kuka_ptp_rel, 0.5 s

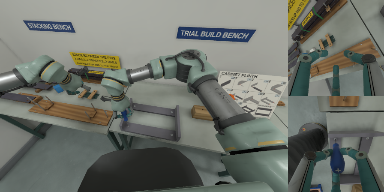R joints 98 -1 -102 96 -113 94 -67, 422 86 161, 4 -3 -100, 70 -72 4, 21, tips 0 -16 145, 17 9 146, -17 10 145. L joints 99 60 -95 115 -142 91 -76, 565 332 248, 54 8 -84, -22 -95 -23, 48, tips 0 31 146, 28 -16 147, -28 -16 146. Torso joints 444. Base. Camera 108 -3 622, 70 -5 -71, -7 -100 0

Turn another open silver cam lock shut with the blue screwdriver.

R: PTP_REL {A1 -3.10, A2 -0.07, A3 1.81, A4 -1.92, A5 -3.10, A6 3.85, A7 30.36}
R: GRIP(6.0)
L: PTP_REL {A1 -0.08, A2 -0.10, A3 0.00, A4 -0.27, A5 0.08, A6 -0.12, A7 -0.10}
L: GRIP(46.9)
